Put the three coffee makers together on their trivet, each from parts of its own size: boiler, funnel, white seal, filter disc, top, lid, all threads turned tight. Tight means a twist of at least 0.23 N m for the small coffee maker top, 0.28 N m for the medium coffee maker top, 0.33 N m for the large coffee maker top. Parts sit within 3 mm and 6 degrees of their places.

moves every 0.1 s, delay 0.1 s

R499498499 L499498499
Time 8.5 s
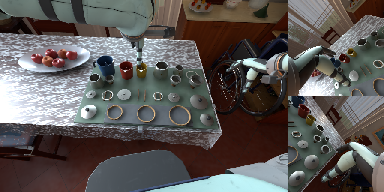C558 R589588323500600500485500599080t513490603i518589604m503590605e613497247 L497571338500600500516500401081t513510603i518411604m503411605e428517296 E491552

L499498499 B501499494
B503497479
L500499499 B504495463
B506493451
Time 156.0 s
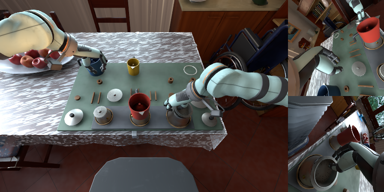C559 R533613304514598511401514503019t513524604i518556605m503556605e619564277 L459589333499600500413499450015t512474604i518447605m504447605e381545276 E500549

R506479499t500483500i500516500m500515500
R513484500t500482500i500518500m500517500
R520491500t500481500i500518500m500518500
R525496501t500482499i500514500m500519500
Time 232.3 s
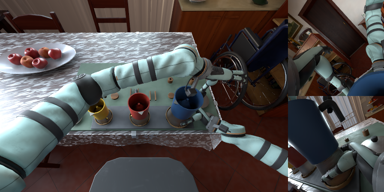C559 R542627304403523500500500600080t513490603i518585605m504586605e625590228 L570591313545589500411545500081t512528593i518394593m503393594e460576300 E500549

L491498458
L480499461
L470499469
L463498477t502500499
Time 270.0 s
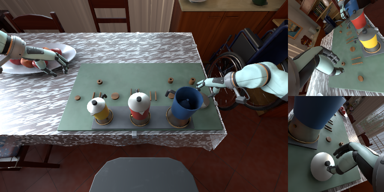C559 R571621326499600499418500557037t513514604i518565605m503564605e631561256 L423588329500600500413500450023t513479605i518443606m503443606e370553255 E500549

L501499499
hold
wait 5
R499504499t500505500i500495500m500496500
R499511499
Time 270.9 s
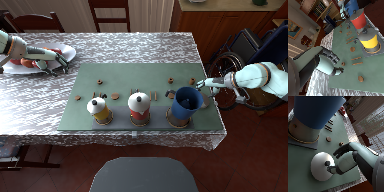C559 R571621326499600499418500557037t513514604i518565605m503564605e631561256 L424588329500600500413500450023t513479605i518443606m503443606e370553255 E500549

R500515499t500502500i500498500m500498500
R500516500501500499500t500504500i500498500m500499500
R500512499t500501500m500498500
R500506499t500503500i500498500m500499500
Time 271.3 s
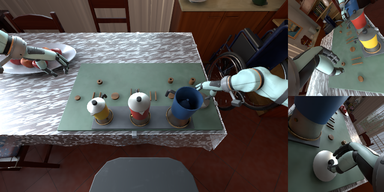C559 R571628327500600500418500557029t513518604i518561605m503561605e630565257 L424588329500600500413500450023t513479605i518443606m503443606e370553255 E500549

Rt501508499i499494499m500497500
R500499499t500501500i500499500m500500501
Rt500500501i500499500m500498500
Rt499502501i500497501m500493500
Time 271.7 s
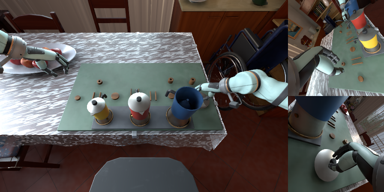C559 R571630327500600500418500557021t513524604i518556605m503559605e630566257 L424588329500600500413500450023t513479605i518443606m503443606e370553255 E500549

Rm500495500
Rt500505500i500495500m500495500
Rt500506500i500494500m500495500
Rt500505499i500496499m500498500
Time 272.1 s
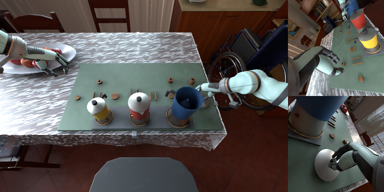C559 R571630327500600500418500557016t513525605i518554606m503554605e630566257 L424588329500600500413500450023t513479605i518443606m503443606e370553255 E500549

Rt501509497i500494498m500498499
Rt501512496i500492497m500497498
Rt501512496
Rt501513496i499491497m500495498
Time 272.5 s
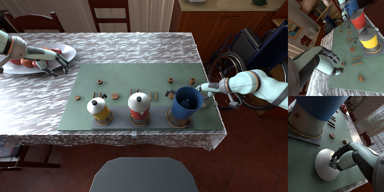C559 R571630327500600500418500557011t513528605i518551605m503552605e630566257 L424588329500600500413500450023t513479605i518443606m503443606e370553255 E500549

hold
Rt501512496
hold
R500497499
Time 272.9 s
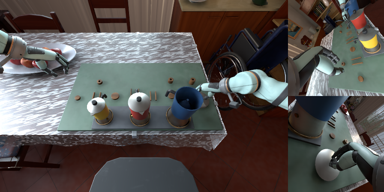C559 R571630327500600500418500557010t513528604i518551605m503551605e630566257 L424588329500600500413500450023t513479605i518443606m503443606e370553255 E500549

R500492499500499500500
R500484499500498500500
R500471499500495500500
R499459498500491500500
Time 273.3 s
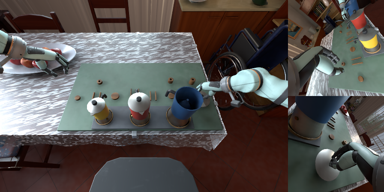C559 R571626327500600500417500556010t513528604i518551605m503551605e631564257 L424588329500600500413500450023t513479605i518443606m503443606e370553255 E500549

R497452497500489500500t501513496
R496449496500488501500i499491497
R494448495499487501500
R492448493499487500500
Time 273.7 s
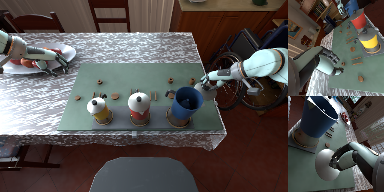C559 R570607326500600500410500543010t513528604i518551605m503551605e632555257 L424588329500600500413500450023t513479605i518443606m503443606e370553255 E500549

R487450489500488500500
R481454485500488500500
R474464479500487500500 L500498498
R466475474499487501500
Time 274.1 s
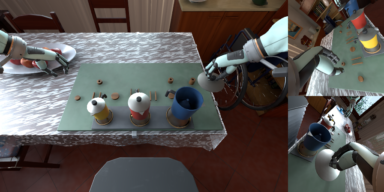C559 R565588322500600500404500528010t513528604i517551605m503551605e631547260 L424588329500600500413500450023t513479605i518443606m503443606e370553255 E500549

R462487470499488501500
R461496469500488500500
R466505473500489500500
R474510480499491501500
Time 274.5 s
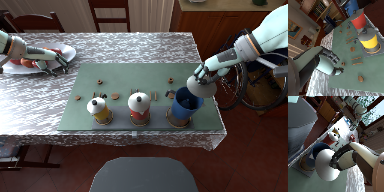C559 R550580311500600500400500509010t513528604i517551605m503551605e628547266 L424588329500600500413499450023t513479605i518443606m503443606e370553255 E500549

R486508488499495501500
R496504495500498501500
hold
R500500499
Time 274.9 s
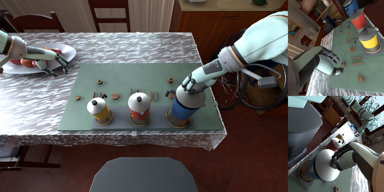C559 R541583304500600500400500498010t513528604i517551605m503551605e626550270 L424588329500600500413500450023t513479605i518443606m503443606e371553255 E500549

hold
hold
hold
hold
hold
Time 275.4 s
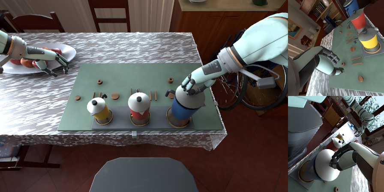C559 R541584304500600500400500498010t513528604i517551605m503551605e626551270 L424588329500600500413500450023t513479605i518443606m503443606e371553255 E500549

R501504499499500500500
R502509498
R502507498
R501503499t500510497i500493498m501497499
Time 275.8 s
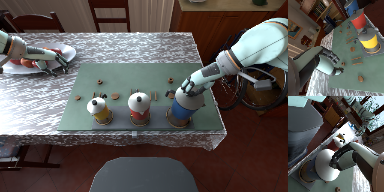C559 R541586304500600499400500498010t513528604i517551605m503551605e626552270 L424588329500600500413500450023t513479605i518443606m503443606e371553255 E500549

Rt500503499i500498499m500499499
Rt500499500i500501500m500501500
Rt500499500i500501500
Rt500498500i500502500m500502500
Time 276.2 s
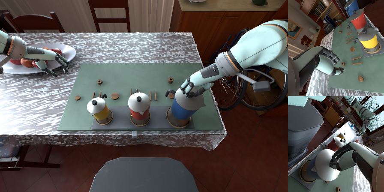C559 R541587304500600499400500498013t512526605i518552605m503552605e626552270 L424588329500600500413500450023t513479605i518443606m503443606e371553255 E500549

Rt500498500i500502500m500503500
Rt500495500i500504500m500505500
Rt500496500m500503500
hold
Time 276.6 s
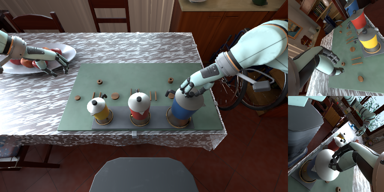C559 R541587304500600499400500498020t512523605i518555605m503556605e626552270 L424588329500600500413500450023t513479605i518443606m503443606e370553255 E500549

hold
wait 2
R501487499500502500500
R504474500500504500500t501498500i500502500m500502500
R516470506500510500500t501493500i500508500m500508500
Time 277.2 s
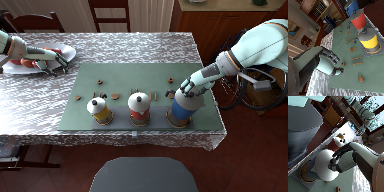C559 R541585304500600499400500499023t512521605i518557606m503557605e626551270 L424588329500600500413500450023t513479605i518443606m503443606e370553255 E500549

R529473512500516500500t500487500i500513500m500513500
R539483516500519500500t500484500i500516500m500516500
R545493519501519500500
R547498520501519499500
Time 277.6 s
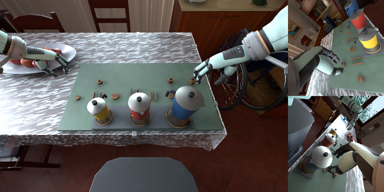C559 R553575309499600499402500520046t513510605i518569606m503569605e631543260 L424588329500600500413500450023t513479605i518443606m503443606e371553255 E500549

R545500520500518499500
R534505515500515499500
R522509509501511499500
R511506504501506499500
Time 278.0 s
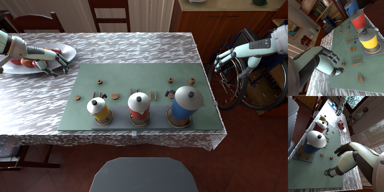C559 R570575317499600499410500543059t513504605i518575606m503575605e633537249 L424588329500600500413500450023t513479605i518443606m503443606e370553255 E500549

hold
hold
R500499499500500500500
hold
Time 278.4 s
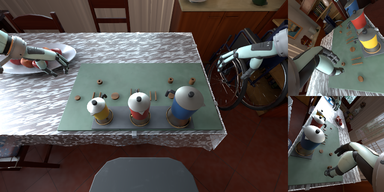C559 R574578319500600500413500550059t513503605i518575606m503575605e633536248 L424588329500600500413500450023t513479605i518443606m503443606e370553255 E500549

hold
hold
hold
hold
